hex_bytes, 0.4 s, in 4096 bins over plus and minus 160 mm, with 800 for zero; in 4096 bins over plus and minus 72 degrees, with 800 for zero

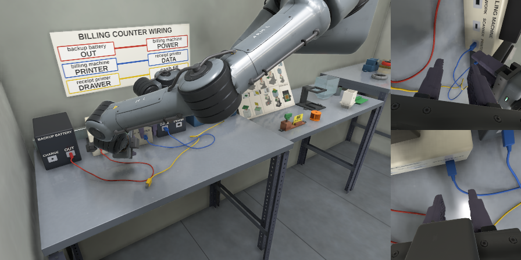R -197 468 872, -12 95 27, 91 -1 42, 40. L -229 450 739, 1 60 80, 1 -80 60, 40. Base. Camera 560, -1 46 89, 100 1 0

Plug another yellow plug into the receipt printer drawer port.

8008008008008008009417BB79D7AF88487970D938800800800
